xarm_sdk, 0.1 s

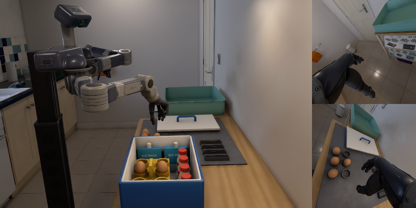R 428 -180 178, 0 -1 -100, 66 75 0, 51, tips 15 14 125, 24 80 126, 6 80 126, -10 40 66, -22 39 60. L 162 628 272, 0 -1 -100, -71 -71 0, 96, tips 15 12 123, 21 -106 124, 4 -106 125, -13 -107 122, -28 -104 102. Base. Camera 236 -1447 612, 14 95 -27, 99 -16 -4
right.set_servo_cartesian([428.0, -179.9, 177.6, -179.7, 0.2, 138.4])
right.set_gripper_position(452)
right.move_thumb(14.6, 13.6, 124.5)
right.move_index(24.2, 79.6, 125.7)
right.move_middle(5.9, 79.6, 125.6)
right.move_ring(-9.8, 40.0, 66.3)
right.move_little(-21.5, 38.9, 59.7)
left.set_servo_cartesian([161.8, 627.6, 271.6, 179.8, -0.2, -44.9])
left.set_gripper_position(850)
left.move_thumb(15.1, 12.0, 123.1)
left.move_index(21.1, -105.7, 124.2)
left.move_middle(4.0, -106.2, 125.3)
left.move_ring(-12.5, -106.9, 121.6)
left.move_little(-28.1, -104.4, 102.2)
base.move(0.0, 0.0, 0.0)

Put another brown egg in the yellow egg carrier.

right.set_servo_cartesian([434.2, -130.0, 162.1, -180.2, 0.2, 138.3])
right.set_gripper_position(454)
right.move_thumb(14.6, 13.4, 124.5)
right.move_index(24.1, 79.8, 125.7)
right.move_middle(5.8, 79.7, 125.6)
right.move_ring(-9.9, 40.0, 65.6)
right.move_little(-21.3, 38.8, 59.7)
left.set_servo_cartesian([162.1, 628.0, 272.9, 179.9, -0.2, -45.0])
base.move(0.1, 0.2, 0.0)
